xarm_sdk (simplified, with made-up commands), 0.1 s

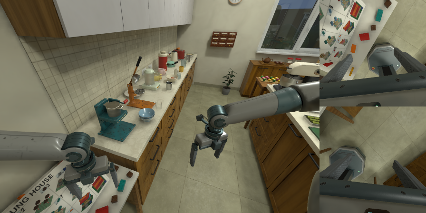R 442 -360 311, 0 0 -100, 0 -100 0, 128. L 468 125 295, 0 0 -100, 0 -100 0, 128. Base. Head -18 33. Camera 141 -32 870, 79 -26 -55, -31 -95 0
right.set_servo_cartesian([441.9, -360.0, 310.9, -179.9, -0.1, -0.1])
right.set_gripper_position(850)
left.set_servo_cartesian([467.7, 124.5, 294.7, -179.8, 0.1, 0.1])
left.set_gripper_position(850)
base.move(0.0, 0.0, 0.0)
head.move(-18.3, 33.0)

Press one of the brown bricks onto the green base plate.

right.set_servo_cartesian([440.9, -359.2, 311.7, -180.1, -0.1, -0.1])
left.set_servo_cartesian([466.9, 125.2, 295.2, -180.0, 0.1, 0.1])
base.move(14.3, 0.2, 0.0)
